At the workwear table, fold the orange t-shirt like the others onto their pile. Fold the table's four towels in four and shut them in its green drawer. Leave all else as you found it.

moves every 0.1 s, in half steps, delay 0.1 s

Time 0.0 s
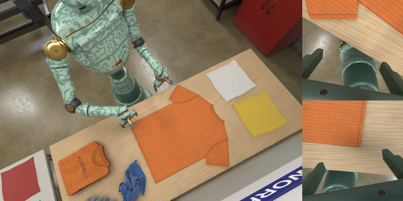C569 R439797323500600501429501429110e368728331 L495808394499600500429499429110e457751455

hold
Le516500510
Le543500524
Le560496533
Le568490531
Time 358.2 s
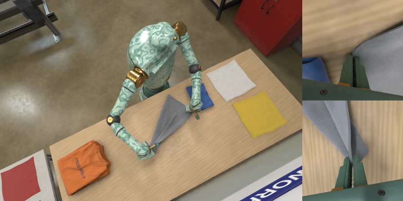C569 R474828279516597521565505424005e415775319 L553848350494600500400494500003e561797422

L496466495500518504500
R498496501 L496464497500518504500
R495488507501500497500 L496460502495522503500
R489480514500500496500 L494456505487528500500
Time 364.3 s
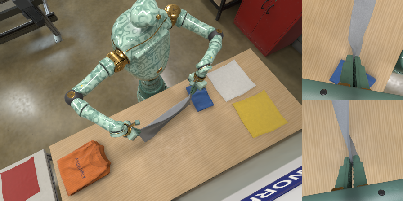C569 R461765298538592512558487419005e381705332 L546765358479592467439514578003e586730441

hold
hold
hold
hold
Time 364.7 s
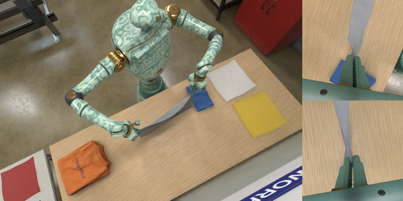C569 R461765298538592512558486419005e381705332 L546765358479592467439514578003e586730441

hold
hold
hold
hold
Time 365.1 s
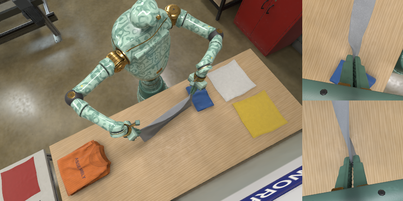C569 R461765298538592512558486419005e381705332 L546765358479592467439514578003e586730441

hold
hold
hold
hold
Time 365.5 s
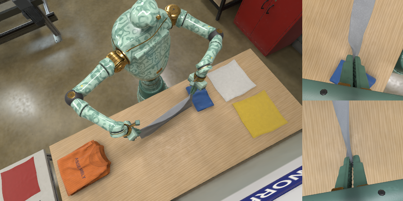C569 R461765297538592512558486419005e381705332 L546765358479592467439514578003e586730441

hold
hold
hold
hold
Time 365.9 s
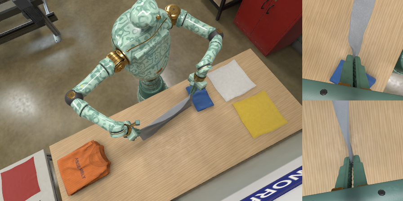C569 R461765297538592512558486419005e381705332 L546765358479592467439514578003e586730441

hold
hold
hold
hold
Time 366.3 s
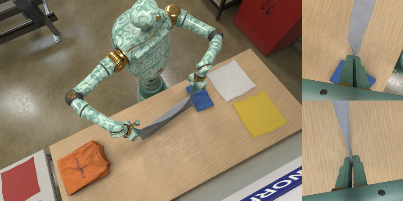C569 R461765298538592512558486419005e381705332 L546765358479592467439514578003e586730441

hold
hold
hold
hold
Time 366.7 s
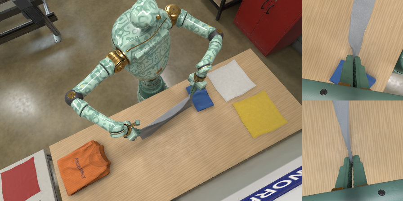C569 R461765298538592512558486419005e381705332 L546765358479592467439514578003e586730441

hold
hold
hold
hold
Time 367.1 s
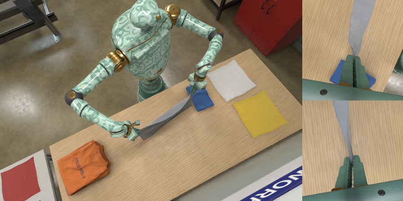C569 R461765298538592512558486419005e381705332 L546765358479592467439514578003e586730441

hold
hold
hold
hold
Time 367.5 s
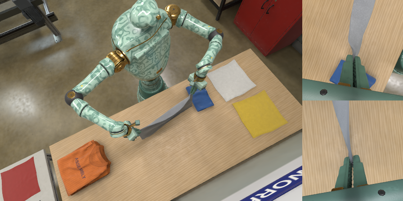C569 R461765298538592512558486419005e381705332 L546765358479592467439514578003e586730441

hold
hold
hold
B499499498
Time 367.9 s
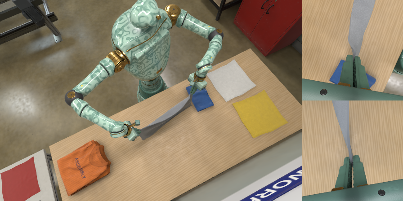C569 R461765298538592512558486419005e381705332 L546765358479592467439514578003e586730441

B495495489
B489489474
B483483459
B478478448
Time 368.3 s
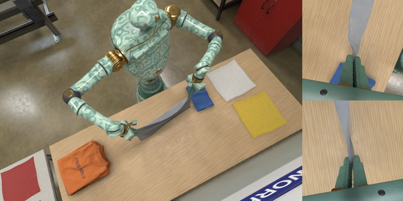C569 R449765298538592510553487416005e367705339 L537765354476592468443514581003e579730432

B475475442
B475475440
B477477445
B481480454
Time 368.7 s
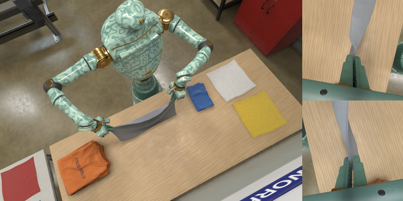C569 R409765304540592503538486409005e336705359 L505765344472592473458514590003e561730414

B486486468
B493493484
hold
hold
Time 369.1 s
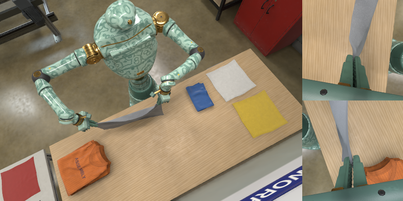C569 R391765310540592500531486406005e326705367 L490764342470592475466514593003e554730408

hold
hold
hold
R517500512501498502500 L514500520501500502500
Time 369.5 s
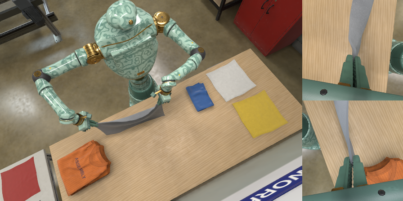C569 R392765310540592500531486406005e326705367 L491765341470592475465514593003e554730409

R534500524503496501500 L532502538503498501500
R541498529503496501500 L539500548503498501500
R538498528503496501500 L536500547505498502500
R535500527503496501500 L533502546
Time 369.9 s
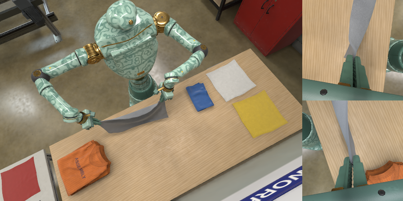C569 R399765314539592502533488406005e329699364 L497765349469592475464513592003e562730417

R535502527504496500500 L532502544504498500500
R535500527504496500500 L535502545505498502500
R536500529503496501500 L535500545
R538500528503496501500 L535500545503498501500
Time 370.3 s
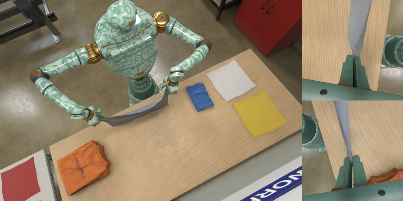C569 R406765320538592506536491407005e333694361 L505765359469592478462509592003e568730427

R538500528503494501500 L533500546504498500500
R537500531504496500500 L537504549505498502500
R540502536504496500500 L540506552505498502500
R542504540504496500500 L542504555505498502500
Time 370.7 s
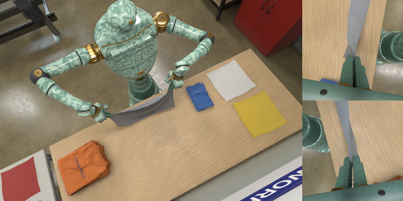C569 R415766327537593510539494408005e339689358 L513766369468592479460507591003e573729439

R542504540504496503500 L542504555505498502500
R539504539504496503500 L540506554506496504500
R539504539504496500500 L541506553506496504500
R541504538504498500500 L541504553505498502500
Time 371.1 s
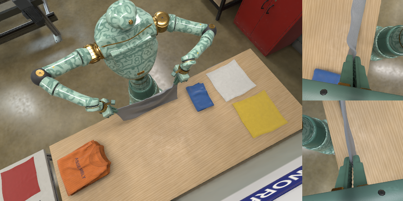C569 R424767335535593513542497409005e346683353 L522767380467592481458503590003e577727455

R537508535504498500500 L538508551505498502500
R524526522503498501500 L524526531504498500500
R508542507 L507542510
R499532498 L500532500
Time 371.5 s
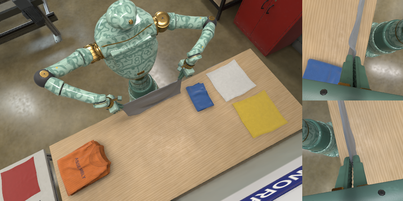C569 R431771342533593516543500410005e353682349 L528771389466593483456500590003e577727463

hold
hold
hold
hold
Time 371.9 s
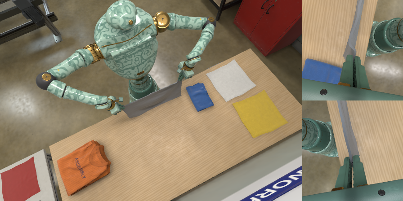C569 R430774341534593516543500410005e353683348 L528774389467593483456500590003e577727464

hold
R496500497 L499500498
hold
L502498499
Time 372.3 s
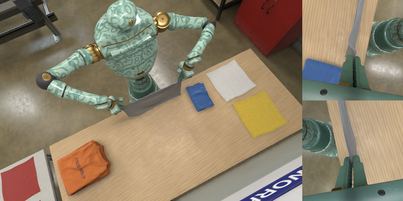C569 R430774341534593516543500410005e353683348 L528774388467593483456500590003e577728463

hold
hold
hold
hold
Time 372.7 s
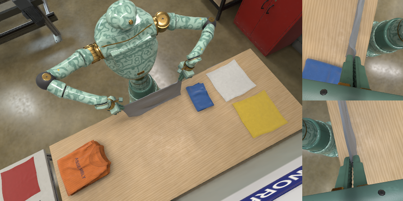C569 R430774341534593516543500410005e353683348 L529774388467593483456500590003e577728463

hold
hold
hold
hold
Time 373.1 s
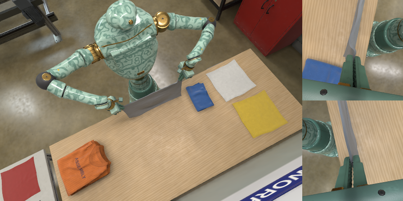C569 R430774341534593516543500410005e353683348 L528774388467593483456500590003e577728463

hold
hold
hold
hold
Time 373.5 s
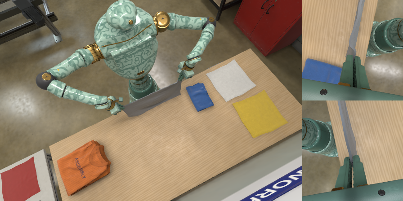C569 R430774341534593516543500410005e353683348 L528774388467593483456500590003e577728463

hold
hold
hold
hold
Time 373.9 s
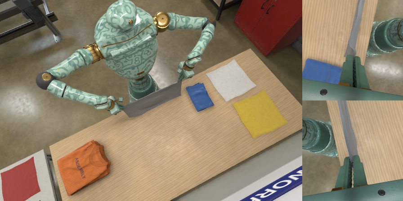C569 R430774341534593516543500410005e353683348 L528774388467593483456500590003e577728463

hold
R498500501 L498500501
R496500500 L496500502 B500501500
R493498499 L494500501 B501503500
R491498500 L491498500 B501504499
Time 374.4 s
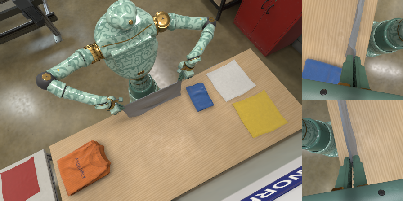C569 R430774341534593516543500410005e353684349 L528774388467593483456500590003e578728463

R488500499 L491498500 B502505499
R484500499 L487500500 B502507500
R481498498 L481500498 B503508500
R481498498 L479500499 B503509499
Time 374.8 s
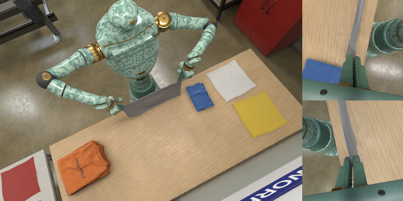C569 R429774341534593516543500410005e352685351 L528774388467593483456500590003e580728461

R479500497 L479498499 B503511499
R476500496 L477498498 B504512500
R474498497 L475500499 B505513500
R473500495 L474500497 B505513499
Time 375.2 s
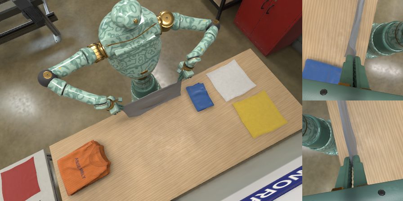C569 R429774341534593516543500410005e352687355 L528774388467593483456500590003e585729458

R471500496 L471498496 B504514499
R469498495 L470498497 B504515499
R468498498501498502500 L469498500 B505515499
R470500497 L470500499 B506515499
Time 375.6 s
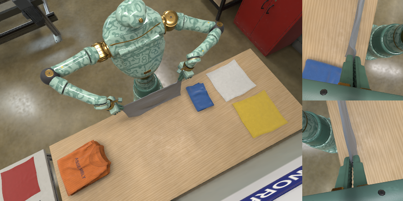C569 R429774341534593516543500410005e352691360 L528774388467593483457500590003e591731454

R468502493 L469500495 B505516499
R466500494 L467500496 B505516499
R466498499 L467498500 B505516500
R468498498 L469498500500498500500 B505516500
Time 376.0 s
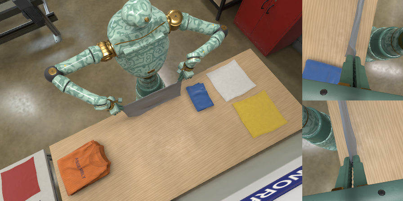C569 R429774341534593517543500410005e353696367 L528774388467593484457500590003e597732448

R469500495 L470498497 B505515499
R471500494 L471500496 B505514499
R470500497 L471500496 B505514499
R470500499 L472498498 B505514499
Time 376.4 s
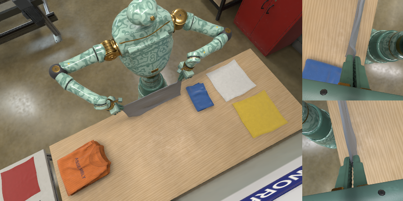C569 R429774340534593517543500410005e355700372 L528774388467593483456500590003e602733443

R475498499 L475498499 B504513499
R477498498 L479500499 B503511500
R477500498 L479500499 B503510500
R479500497 L479498499 B503509499
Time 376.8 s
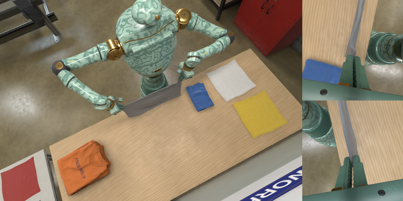C569 R430774341534593516543500410005e360697376 L528774388467593483456500590003e605734439

R483498497 L484498499 B503508499
R486498498 L488500499 B503507500
R488498499 L489500501 B502505500
R491500500 L492498502 B501504500
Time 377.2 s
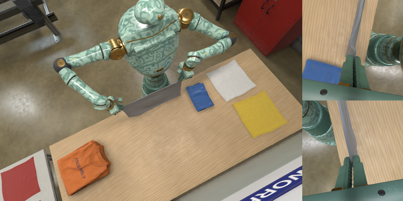C569 R430774341534593516543500410005e362695378 L528774388467593484457500590003e607734436

L494498501
hold
hold
hold
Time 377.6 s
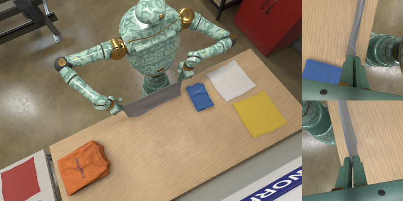C569 R429774341534593516543500410005e363695378 L528774388467593484456500590003e607734435

hold
Re493518503
Re489528505
R501502497 L501502497
